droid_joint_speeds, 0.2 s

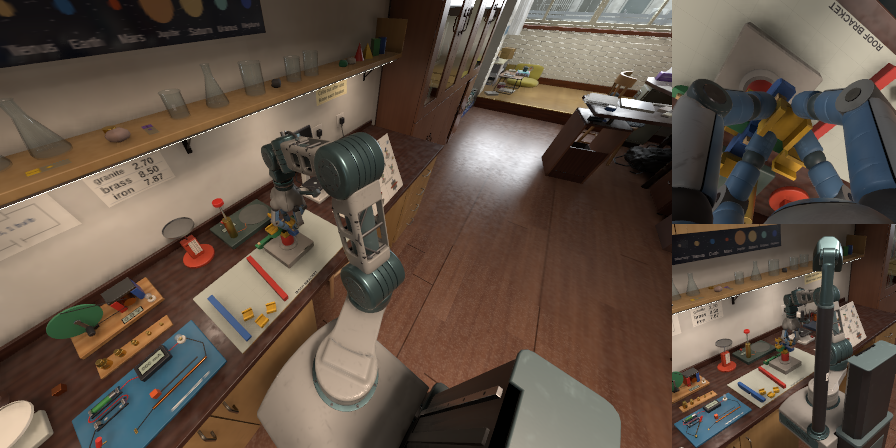R joints 69 -62 13 103 -2 64 -91, 487 -196 208, 0 1 -100, 8 100 1, 25, tips 0 -22 156, 22 0 157, 0 23 157, -22 0 157. Torso joints 564. Base. Camera -5 104 777, 47 -51 -72, -74 -68 0

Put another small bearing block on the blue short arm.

[0.00, 0.03, 0.09, 0.03, 0.00, -0.12, -0.04, 0.93, 0.000, 0.000, 0.000, 0.000, 0.000, 0.000, 0.000, 0.000, 0.000, 0.000, 0.000, 0.000, 0.000, 0.000, 0.000, 0.00]
